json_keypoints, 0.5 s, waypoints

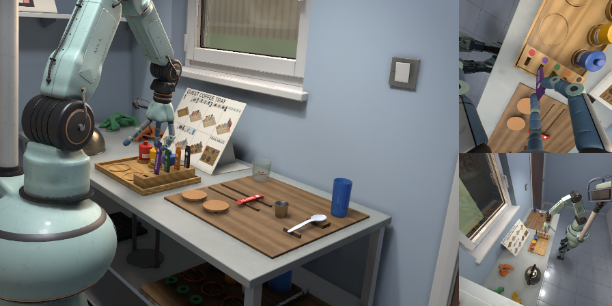R 390 206 161, -3 13 -99, 100 0 -3, 88, tips 0 -115 125, 17 10 147, -18 10 147. Base. Camera -398 -1020 560, 64 71 -28, 75 -66 5
{"arm": {"points": [393.3, 189.6, 279.5, 335.7, 205.7, 162.3, 443.3, 205.8, 158.9], "thumb": [0.0, -114.9, 124.8], "index": [17.3, 9.6, 146.6], "middle": [-18.3, 9.7, 147.1]}, "base": [0.0, 0.0, 0.000]}

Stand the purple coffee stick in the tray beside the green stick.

{"arm": {"points": [393.5, 226.5, 274.8, 337.7, 224.2, 156.3, 442.9, 223.8, 153.5], "thumb": [0.0, -114.8, 124.9], "index": [15.6, 9.1, 145.9], "middle": [-17.3, 9.4, 146.5]}, "base": [0.0, -0.3, 0.000]}
